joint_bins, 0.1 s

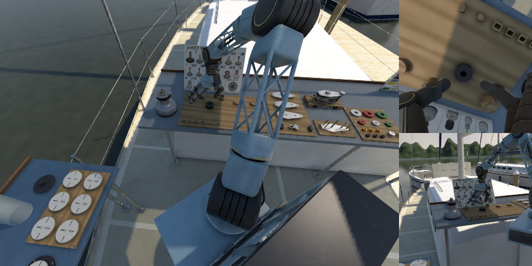R joints 55 39 34 100 -27 50 -80, 644 -348 84, 0 0 -100, 34 94 1, 61, tips 0 -43 168, 30 125 157, 0 41 170, -30 124 157. Torso joints 484. Base. Camera 2 161 770, 50 -34 -79, -56 -83 0

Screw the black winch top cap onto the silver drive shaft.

127 130 127 129 127 125 129 103 128 128 128 128 128 128 128 128 128 128 128 128 128 128 128 128
